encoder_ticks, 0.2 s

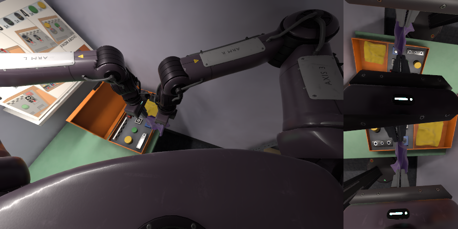R joints 99 21 -103 120 -69 -3 122, 354 13 222, 7 17 -98, 92 -39 -1, 2. L joints 102 38 -108 118 -70 8 56, 391 97 222, -5 -12 -99, -92 39 0, 2. Torso joints 801. Base. Head -6 62. Camera 120 -6 713, 47 -5 -88, -10 -99 0
3174,2284,881,3415,1266,2016,3432,2,3213,2485,823,3392,1246,2140,2687,2,801,0,0,2048,1983,2751

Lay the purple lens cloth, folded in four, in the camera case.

3157,2212,886,3365,1264,2004,3461,2,3213,2542,804,3408,1242,2126,2635,3,801,0,0,2048,1982,2751
